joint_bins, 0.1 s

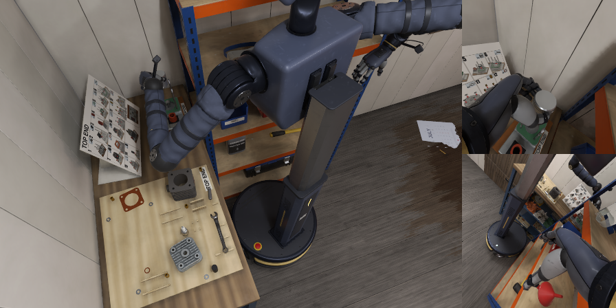R joints 72 143 -118 115 123 -70 -132, 17 -467 242, 0 0 -100, 13 99 0, 96, tips 15 -12 123, 21 106 124, 4 106 125, -13 107 122, -28 104 102. L joints 12 45 -21 105 32 -40 81, 594 254 253, 39 -65 -65, -86 -52 0, 48, tips 16 -16 124, 21 -81 126, 4 -78 125, -12 -74 122, -28 -76 109. Torso joints 933. Base. Camera -421 566 1135, 46 -31 -83, -60 -80 -4

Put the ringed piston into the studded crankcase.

128 128 128 128 128 128 128 255 128 128 128 128 128 128 128 128 128 128 128 128 128 128 128 128 128 128 127 129 129 127 89 128 129 128 128 128 128 128 128 128 128 128 128 128 128 128 128 128 128 128
